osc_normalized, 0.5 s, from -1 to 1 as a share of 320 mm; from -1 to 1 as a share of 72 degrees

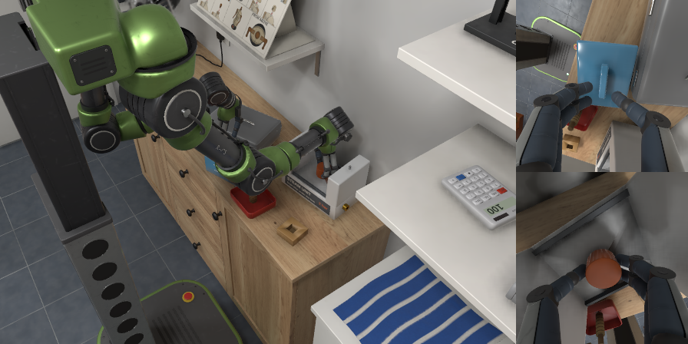R 622 -75 100, -3 -8 -100, -26 -96 9, 36, tips 0 -27 144, 12 26 146, -12 26 146. L 424 179 151, -6 -2 -100, 94 34 -6, 27, tips 0 22 146, 12 -21 147, -12 -21 147. Base. Camera -162 -921 1232, 38 60 -71, 84 -55 -2

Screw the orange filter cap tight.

[0.001, -0.002, 0.002, 0.003, 0.001, -0.488, 0.65, 0.000, 0.000, 0.000, 0.000, 0.000, 0.000, 0.000, 0.000, 0.000, 0.000, 0.000, 0.000, 0.000, 0.000, 0.000, 0.57, 0.000, 0.000, 0.000, 0.000, 0.000, 0.000, 0.000, 0.000, 0.000, 0.000, 0.000, 0.000]
